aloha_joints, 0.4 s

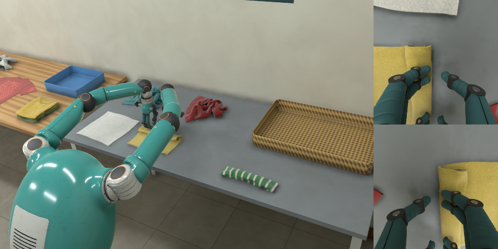R joints 130 35 -95 47 110 -86 -141, 667 -73 33, 0 1 -100, -100 1 0, 20, tips 0 -18 145, 12 18 147, -12 18 147. L joints 132 33 -97 46 -68 85 39, 666 60 34, 1 0 -100, 100 -1 1, 20, tips 0 19 145, 12 -18 147, -12 -18 147. Torso joints 332. Base. Camera -638 -1022 1153, 69 45 -56, 49 -87 -10
[2.297, 0.569, -1.700, 0.800, -1.178, 1.488, 0.673, 0.16, 0.000, 0.019, 0.145, 0.012, -0.018, 0.147, -0.012, -0.018, 0.147, 2.273, 0.606, -1.652, 0.824, 1.923, -1.501, -2.457, 0.15, 0.000, -0.018, 0.145, 0.012, 0.018, 0.147, -0.012, 0.018, 0.147, 0.332, 0.000, 0.000, 0.000]

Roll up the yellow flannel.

[2.306, 0.613, -1.706, 0.907, -1.192, 1.450, 0.740, 0.16, 0.000, 0.020, 0.145, 0.012, -0.018, 0.147, -0.012, -0.017, 0.146, 2.278, 0.653, -1.649, 0.930, 1.912, -1.466, -2.400, 0.16, 0.000, -0.019, 0.145, 0.012, 0.018, 0.147, -0.012, 0.018, 0.147, 0.332, 0.000, 0.000, 0.000]
